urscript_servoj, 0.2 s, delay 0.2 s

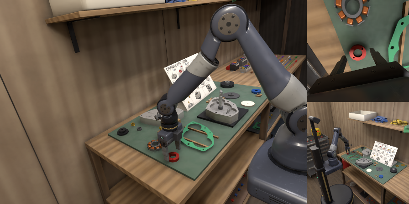R joints -25 43 94 0 43 22, 455 183 44, 1 0 -100, 5 -100 0, 74. Torso joints 529. Base. Camera -2 691 581, 66 -63 -40, -73 -68 -13
servoj([-0.4339, 0.7419, 1.6443, -0.0021, 0.7468, 0.3882])
rq_move(83)
set_torso([0.529])
set_base([0.000, 0.000, 0.0000])

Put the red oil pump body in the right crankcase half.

servoj([-0.4354, 0.7750, 1.6478, -0.0022, 0.7095, 0.3898])
